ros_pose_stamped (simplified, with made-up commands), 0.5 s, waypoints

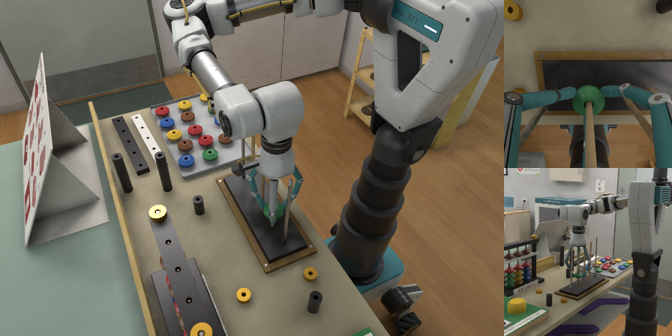R 335 2 84, -2 0 -100, -51 -86 1, 39, tips 0 -25 199, 23 13 199, -23 14 199. Base. Camera 607 465 765, -30 -63 -71, -91 42 0
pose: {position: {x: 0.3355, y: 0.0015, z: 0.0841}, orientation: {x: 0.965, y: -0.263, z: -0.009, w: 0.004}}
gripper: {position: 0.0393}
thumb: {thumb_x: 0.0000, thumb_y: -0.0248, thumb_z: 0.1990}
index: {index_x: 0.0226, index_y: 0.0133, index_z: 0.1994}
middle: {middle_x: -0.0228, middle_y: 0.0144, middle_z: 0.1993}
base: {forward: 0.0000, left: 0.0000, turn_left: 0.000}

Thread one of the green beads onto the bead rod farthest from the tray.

pose: {position: {x: 0.3360, y: 0.0014, z: 0.0882}, orientation: {x: 0.965, y: -0.263, z: -0.009, w: 0.004}}
gripper: {position: 0.0399}
thumb: {thumb_x: 0.0000, thumb_y: -0.0261, thumb_z: 0.1989}
index: {index_x: 0.0233, index_y: 0.0139, index_z: 0.1994}
middle: {middle_x: -0.0235, middle_y: 0.0150, middle_z: 0.1993}
base: {forward: -0.0001, left: 0.0001, turn_left: 0.000}
